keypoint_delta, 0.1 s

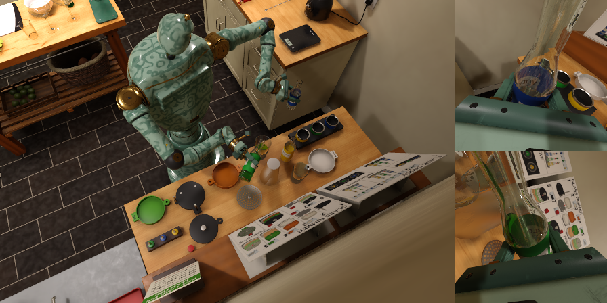R 126 1277 555, 68 7 -73, -6 -99 -15, 57. L 376 1302 970, 93 34 -12, -14 2 -99, 57. Base. Camera 1444, 0 90 44, 100 0 0

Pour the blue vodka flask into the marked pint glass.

R500499500498490499500510502 L499499500502500511500500490 B500500500
